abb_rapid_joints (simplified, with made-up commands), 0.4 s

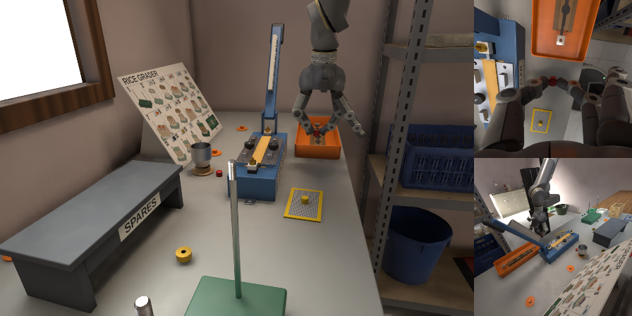R joints 5 41 -54 120 38 42 81, 353 -389 112, 0 -14 -99, -100 5 -1, 13, tips 0 -20 175, 30 108 171, 0 16 177, -30 108 170. Torso joints 786. Base. Camera 482 397 356, 11 -91 -39, -99 -11 -4
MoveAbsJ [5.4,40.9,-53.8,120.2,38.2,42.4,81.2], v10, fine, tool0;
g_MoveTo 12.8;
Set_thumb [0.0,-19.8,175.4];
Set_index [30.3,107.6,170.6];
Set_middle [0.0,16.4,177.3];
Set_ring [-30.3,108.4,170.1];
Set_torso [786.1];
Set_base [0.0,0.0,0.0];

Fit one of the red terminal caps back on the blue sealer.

MoveAbsJ [3.5,43.6,-55.5,108.4,30.9,49.8,83.6], v300, fine, tool0;
g_MoveTo 0.3;
Set_thumb [0.0,-13.8,172.7];
Set_index [30.3,108.4,170.2];
Set_middle [0.0,5.8,173.0];
Set_ring [-30.3,108.6,170.1];
